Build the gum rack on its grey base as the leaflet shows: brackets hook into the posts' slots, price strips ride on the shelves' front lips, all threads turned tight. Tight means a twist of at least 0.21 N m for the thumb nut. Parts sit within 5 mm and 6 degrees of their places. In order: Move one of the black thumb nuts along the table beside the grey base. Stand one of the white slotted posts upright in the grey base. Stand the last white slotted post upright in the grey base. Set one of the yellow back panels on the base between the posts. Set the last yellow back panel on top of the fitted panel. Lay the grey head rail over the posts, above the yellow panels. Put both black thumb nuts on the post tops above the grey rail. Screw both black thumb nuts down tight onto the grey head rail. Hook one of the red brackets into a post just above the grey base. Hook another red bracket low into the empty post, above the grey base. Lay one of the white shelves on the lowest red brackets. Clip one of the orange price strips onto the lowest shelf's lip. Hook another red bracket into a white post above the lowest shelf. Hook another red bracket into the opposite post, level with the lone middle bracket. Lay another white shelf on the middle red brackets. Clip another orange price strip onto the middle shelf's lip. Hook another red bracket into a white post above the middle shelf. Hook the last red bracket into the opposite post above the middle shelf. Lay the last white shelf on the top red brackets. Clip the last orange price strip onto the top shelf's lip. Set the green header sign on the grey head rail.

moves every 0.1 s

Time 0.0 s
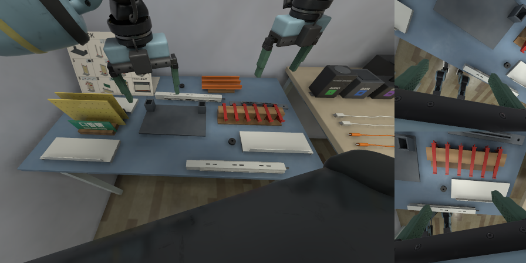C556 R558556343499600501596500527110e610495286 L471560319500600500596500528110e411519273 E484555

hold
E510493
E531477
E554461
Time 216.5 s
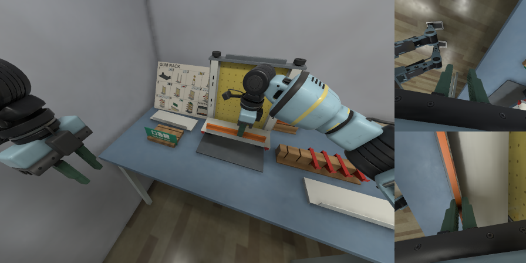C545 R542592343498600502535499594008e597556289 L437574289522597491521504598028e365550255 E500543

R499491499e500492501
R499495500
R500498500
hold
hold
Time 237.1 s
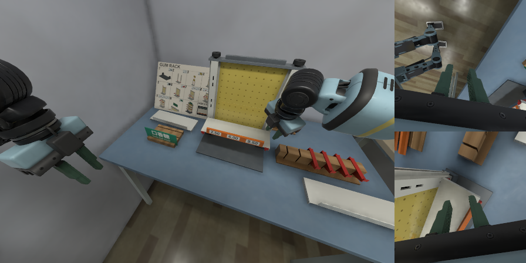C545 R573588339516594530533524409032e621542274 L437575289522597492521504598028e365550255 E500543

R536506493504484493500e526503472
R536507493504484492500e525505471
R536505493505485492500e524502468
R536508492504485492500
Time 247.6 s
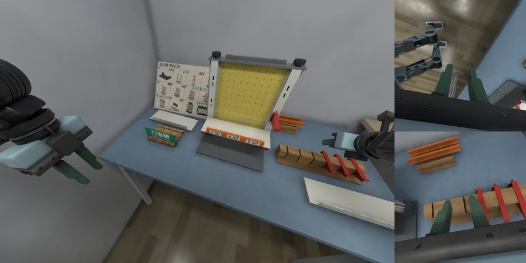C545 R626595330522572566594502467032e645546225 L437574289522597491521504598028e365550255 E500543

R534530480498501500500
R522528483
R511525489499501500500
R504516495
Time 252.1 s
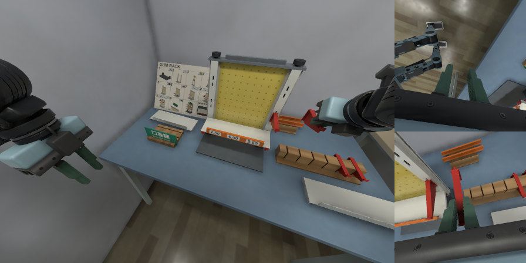C545 R587562325521574565594505465013e639538246 L437575289522597491521504598028e365550256 E500543

R451475500e476479542
R449481502e470480544
R447487505
R447495508
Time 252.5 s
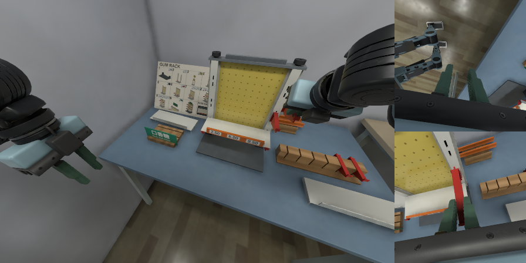C545 R564554326521574564593504465013e627529264 L437574289522597491521504598028e365550256 E500543

R446501512
R447506514e455493538
R448511517500500500500e455493533
R450514519
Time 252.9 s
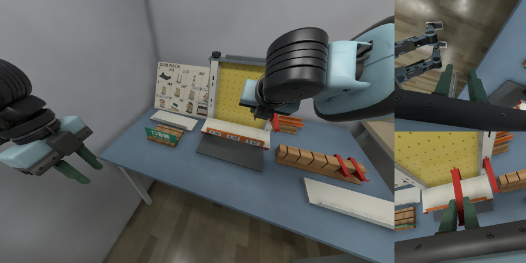C545 R542558333521574564593504464013e608526281 L437575289522597491521504598028e365550256 E500543

R452516521500500499500
R454518523
R455519524
R456521526501499499500e455507515
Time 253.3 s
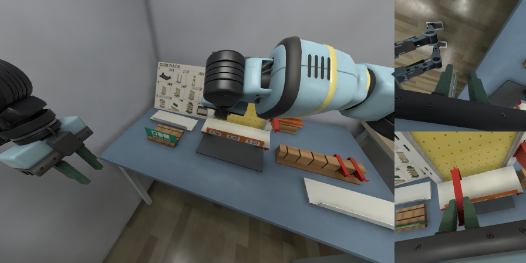C545 R521566343522574563593503464013e587529292 L437575289522597491521504598028e365550255 E500543

R460521530
R464520532501500499500
R476517530
R487512525500499499500
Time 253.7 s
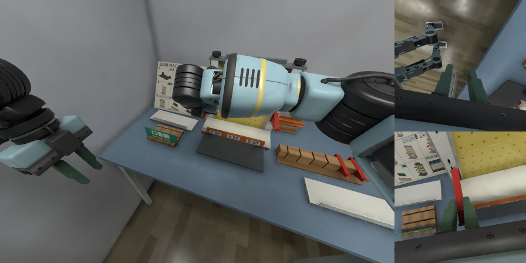C545 R508574356524573564593501463013e569533296 L437574288522597491521504598028e365550255 E500543

R496505516
R499502506
R501501502
hold
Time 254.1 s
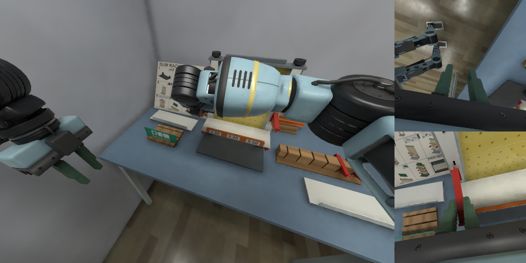C545 R507575358524573564593501464013e566534296 L437574289522597491521504598028e365550256 E500543

hold
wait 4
R500500499
hold
hold
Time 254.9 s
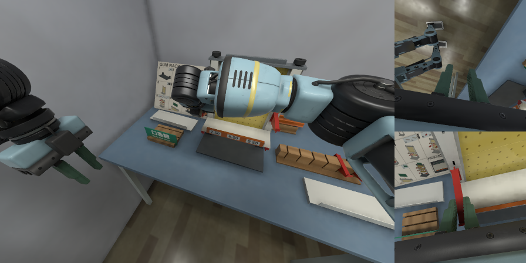C545 R507575358524573564593501464013e566534296 L437574289522597491521504598028e365550255 E500543

hold
R502500502
R503500505501500501500
R504500506
R503500506
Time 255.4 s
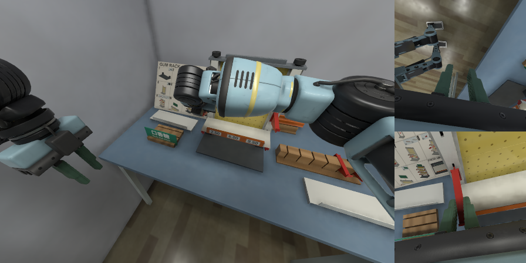C545 R508575360523573564593502464013e567535296 L437574289522597491521504598028e365550255 E500543

R502499505
R500499504
hold
R500500503
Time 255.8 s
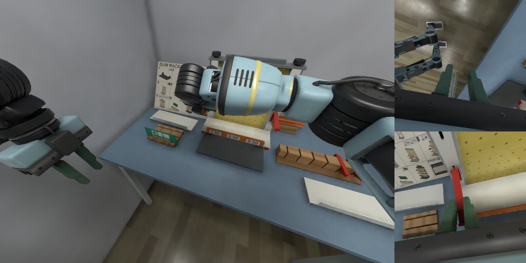C544 R509575361523573564593502464013e567535297 L437574289522597491521504598028e365550256 E500543

R500500503
R500500504
R501500504
hold
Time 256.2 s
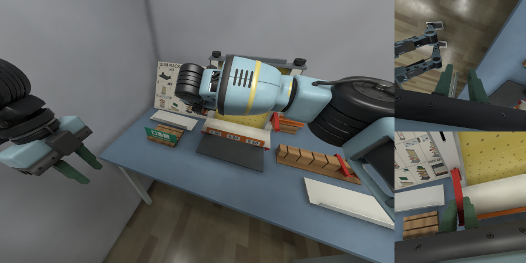C545 R509575362523573564593502464013e567535296 L437574288522597491521504598028e365550255 E500543

R501500500
hold
hold
hold
R501500502
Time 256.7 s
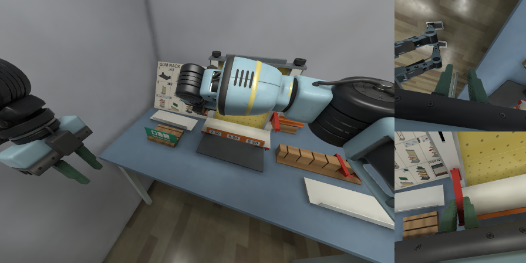C545 R509575362523573564593502464013e567535296 L437574289522597491521504598028e365550255 E500543

R501500503
R501503503
R500505502e499499500
R500506501
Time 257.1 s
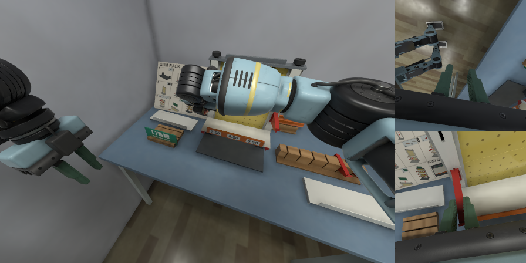C545 R509576363523573564593502464013e567535297 L437574289522597491521504598028e365550256 E500543

R501505500
R500503499
R500502498
R500501498
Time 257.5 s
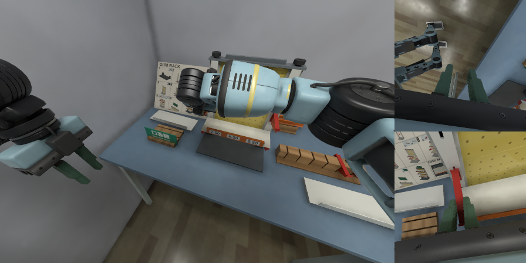C545 R509577363523572565593502465013e567536296 L437574289522597491521504598028e365550255 E500543

hold
hold
E498500
E481500
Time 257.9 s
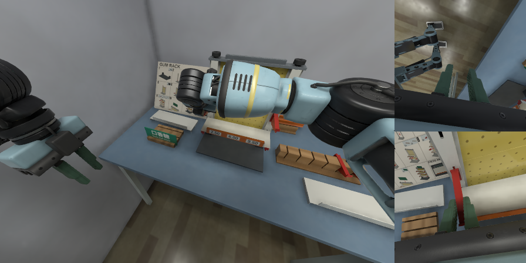C545 R509577363523572565594502465013e567536297 L437574288522597491521504598028e365550255 E500543

E452500
E421500
E405500
E409500
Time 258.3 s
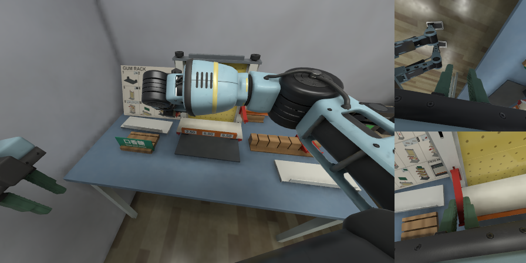C545 R473577361505572569600502491013e547536312 L423574270523597498494504600028e363550218 E484543

E435500
hold
hold
hold
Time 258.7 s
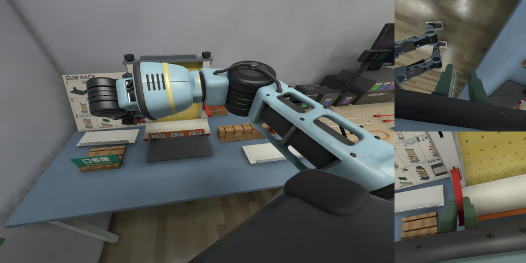C545 R445577351489572568599502513013e527536320 L416574252523597503473504596028e368550188 E472543

hold
hold
hold
R500501499499500500519
hold
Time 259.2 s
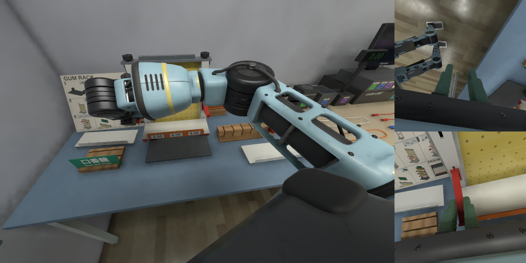C545 R444577351489573568599502514020e527536320 L416574251523597503472504596028e368550188 E471543

hold
hold
hold
R501491496
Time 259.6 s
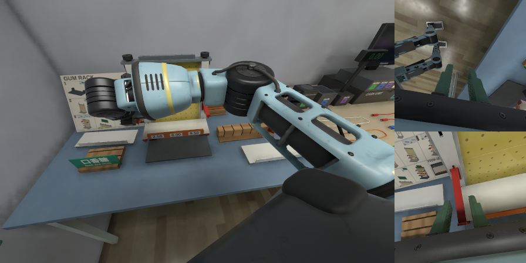C545 R444577351489573567599502513032e527536320 L416574251523597503472504596028e368550188 E471543

R502479492501500500500
R512474489500497497500
R525478487497494493500
R538484487495491491500e535484510
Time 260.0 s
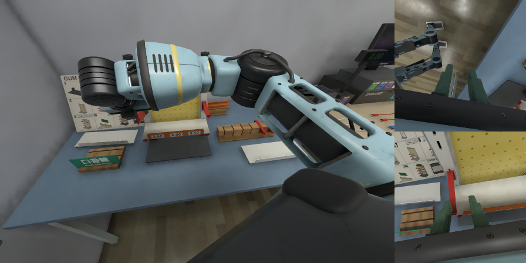C545 R451567345489575565598496520032e531530322 L416574251523597503472504596028e368550188 E471543

R548491489495490490500e542486511
R552496492494489489500
R553499493494489489500
R554503494494489490500
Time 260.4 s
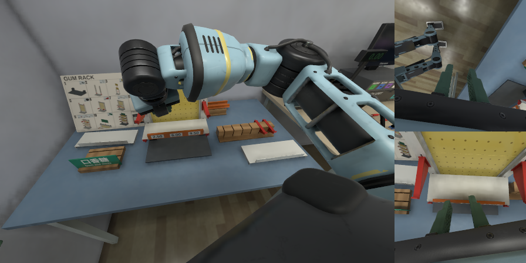C545 R474565342491581558592484537032e551527326 L416575251523597503472504596028e368550188 E471543

R554504495494488490500
R554506496493488490500e552502500
R554507497493488491500e553502496
R554508498493487491500
